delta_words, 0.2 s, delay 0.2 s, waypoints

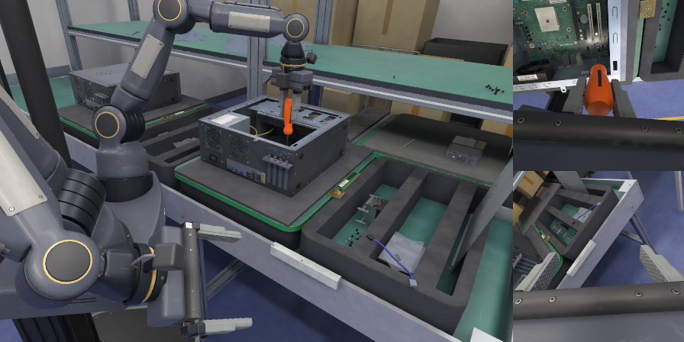R -23 365 344, 78 47 41, 15 50 -85, 110. L 97 319 905, -2 100 -7, 67 -4 -74, 32. Camera 672, 1 49 87, 100 -2 0

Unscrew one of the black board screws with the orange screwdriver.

R right 0 L left 2 down 20 near 4 tipnear 1 cw 23 tipright 1 close 32
